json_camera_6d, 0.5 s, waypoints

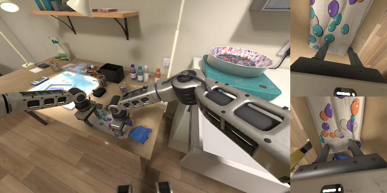R -122 183 557, 0 72 69, 28 -67 69, 61. L -319 144 599, 0 72 70, -28 67 -69, 62. Base. Camera 1276, 0 -72 -69
{"right": {"position": [-0.122, 0.183, 0.557], "rotation": [-0.961, -0.195, 0.198, 0.278, -0.666, 0.692], "gripper": 0.061}, "left": {"position": [-0.319, 0.144, 0.599], "rotation": [0.960, 0.192, -0.205, -0.280, 0.669, -0.689], "gripper": 0.062}, "base": [0.000, 0.000, 0.000]}

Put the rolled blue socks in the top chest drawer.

{"right": {"position": [-0.104, 0.138, 0.506], "rotation": [-0.948, -0.274, 0.163, 0.309, -0.663, 0.682], "gripper": 0.072}, "left": {"position": [-0.320, 0.093, 0.555], "rotation": [0.998, 0.023, -0.058, -0.059, 0.672, -0.738], "gripper": 0.068}, "base": [0.000, 0.000, 0.000]}
